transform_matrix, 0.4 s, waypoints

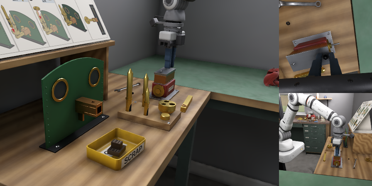R 634 -117 927, 0 0 -100, -1 -100 0, 16. Camera 205 720 1132, 52 -79 -33, -82 -57 6
matrix: 1.000 -0.006 -0.001 0.634 -0.006 -1.000 0.001 -0.117 -0.001 -0.001 -1.000 0.927; gripper: 0.016

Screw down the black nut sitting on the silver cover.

matrix: 0.676 0.737 -0.002 0.635 0.737 -0.676 0.000 -0.117 -0.002 -0.001 -1.000 0.927
